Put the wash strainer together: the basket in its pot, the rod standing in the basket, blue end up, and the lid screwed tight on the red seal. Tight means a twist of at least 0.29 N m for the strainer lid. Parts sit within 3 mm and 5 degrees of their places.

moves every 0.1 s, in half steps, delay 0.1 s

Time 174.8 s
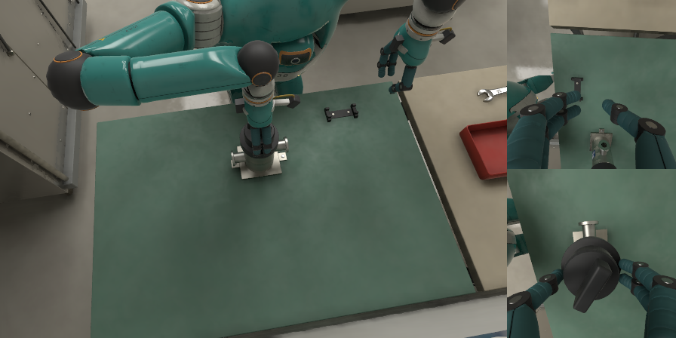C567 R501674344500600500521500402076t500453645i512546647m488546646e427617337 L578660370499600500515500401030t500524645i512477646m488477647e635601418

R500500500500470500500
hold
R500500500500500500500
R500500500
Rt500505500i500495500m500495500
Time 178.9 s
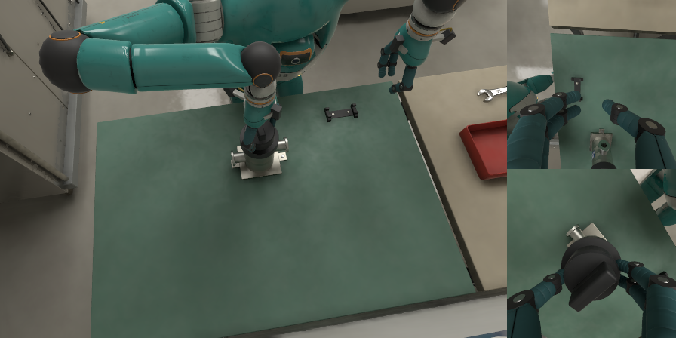C567 R502675344500600500548500588063t500459645i512540646m488539646e427609340 L578660370499600500515500401030t500524645i512477646m488477647e635601418

Rt500501500i500499500m500500501
Rt500499500i500501500m500501500
Rt500497500i500502500m500502500
R496500502t500497500i500503500m500503500
Rt500494500i500507500m500507500
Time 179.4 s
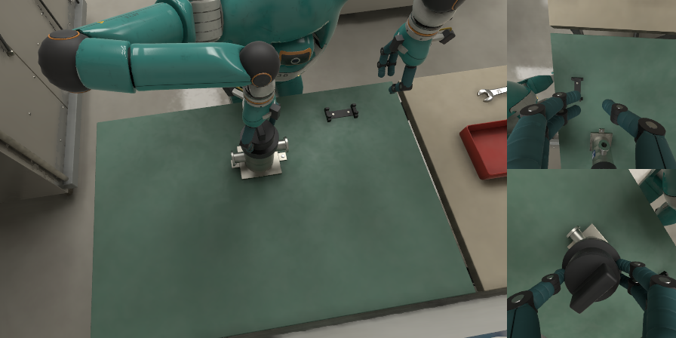C567 R502675344500600500550500587069t500456646i512542646m488542647e427609340 L578660370499600500515500401030t500524645i512477646m488477647e635601418

Ri500506500m500507500
Rm500504500
Rt500499500i500501500
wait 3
R500486500t500492500i500508500m500508500
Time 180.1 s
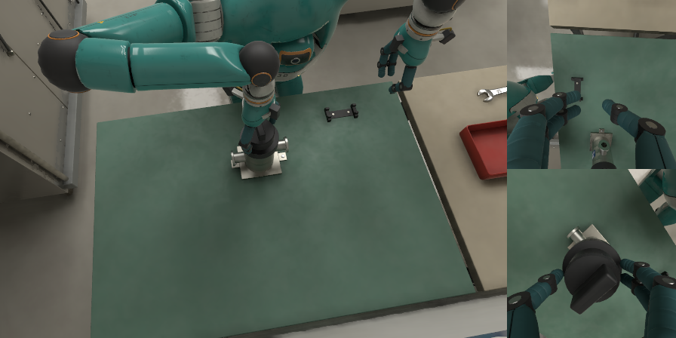C567 R501675344500600500550500587080t500451646i512548647m488548647e427609341 L578660370499600500515500401030t500524645i512477646m488477647e635601418

R500468500t500484500i500515500m500515500
R500442500t500486500
R496422500
R477418491
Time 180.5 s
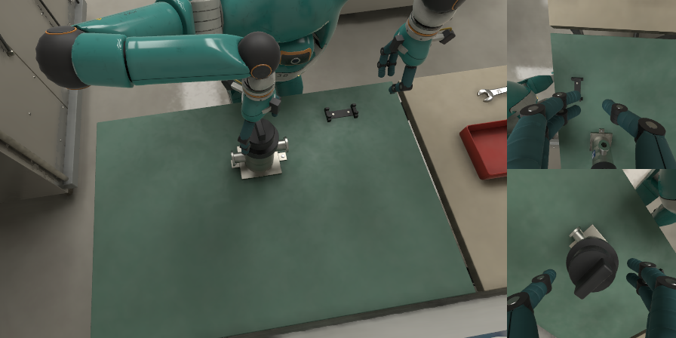C567 R501668344500600500550500587105t500438646i512560647m488561647e426608342 L578660370499600500515500401030t500524645i512477646m488477647e635601418

R454428483
R430452474
R415472469
R409480466
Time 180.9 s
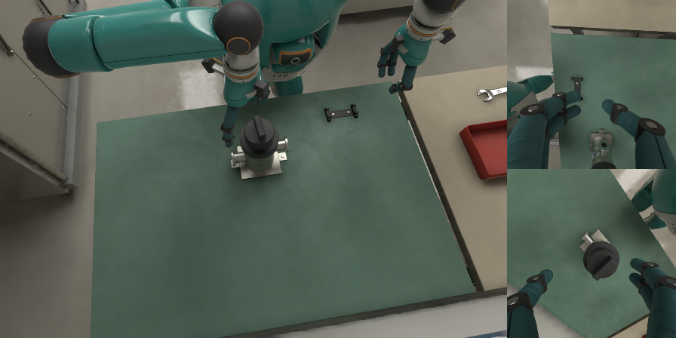C567 R492652340500600500550500587110t500435646i512563647m488563647e419608347 L578660370499600500515500401030t500524645i512477646m488477647e635601418

R409482466t500501500
R413482468
R421484469
R440488477
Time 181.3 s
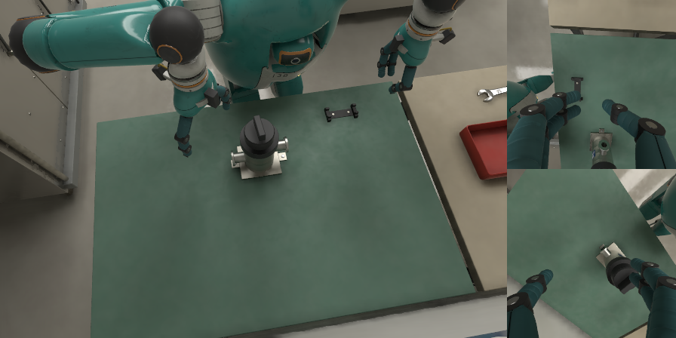C567 R472648333500600500550500587109t500436646i512563647m488563647e406616357 L578660370499600500515500401030t500524645i512477646m488477647e635601418

R461492486
R483496492
hold
hold
